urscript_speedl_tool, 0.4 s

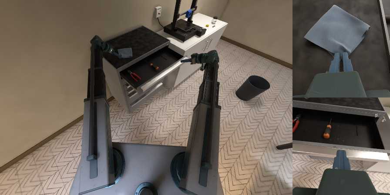R 294 592 758, -54 59 60, 74 -1 67, 0. L -250 638 890, 47 79 40, 74 -10 -67, 7. Camera 765, 0 83 56, 100 0 0

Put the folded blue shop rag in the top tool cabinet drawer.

speedl(in_tool([0.000, 0.000, 0.000, 0.00, 0.00, 0.00]), a=5) # right
rq_move(255) # right
speedl(in_tool([0.019, 0.002, -0.039, 0.00, 0.27, -0.01]), a=5) # left
rq_move(228) # left
